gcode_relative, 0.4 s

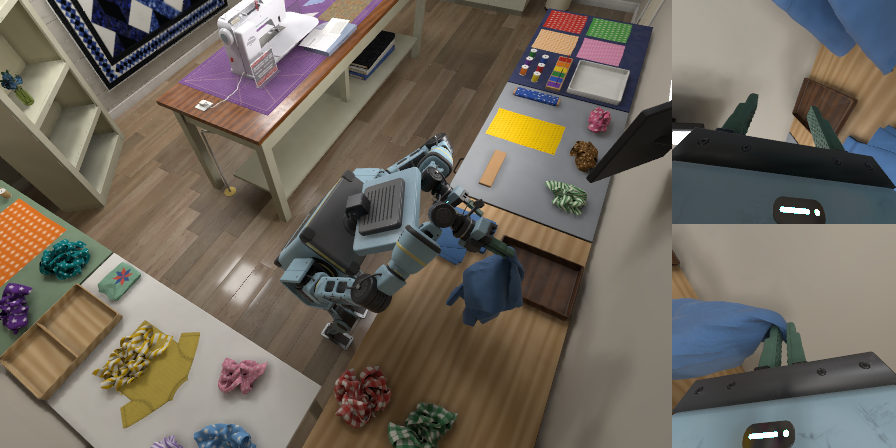R 622 -30 635, 95 2 -31, 31 -5 95, 9. L 493 200 433, 90 -14 -41, -42 -4 -91, 69. Base. Camera 532 -683 1576, -34 46 -82, 87 49 -8

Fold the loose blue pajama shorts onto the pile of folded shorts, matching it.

T1 G91 G1 X-3.4 Y0.6 Z-0.9 A0.1 B0.8 C3.9 S6.0
T2 G91 G1 X0.3 Y5.1 Z-3.8 A-3.5 B0.9 C-1.6 S69.5
